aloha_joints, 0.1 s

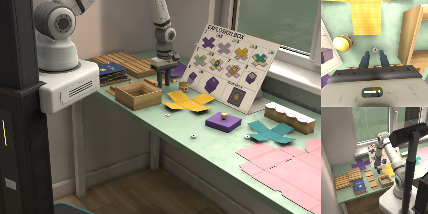R joints 20 53 106 1 20 -85, 539 -173 8, 0 0 -100, -90 43 0, 30. Torso joints 576. Base. Camera -1118 -1030 713, 81 43 -40, 47 -88 3
[0.348, 0.930, 1.853, 0.010, 0.357, -1.488, 0.27, 0.576, 0.000, 0.000, 0.000]

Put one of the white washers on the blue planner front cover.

[0.348, 0.944, 1.850, 0.010, 0.347, -1.497, 0.27, 0.575, 0.000, 0.000, 0.000]
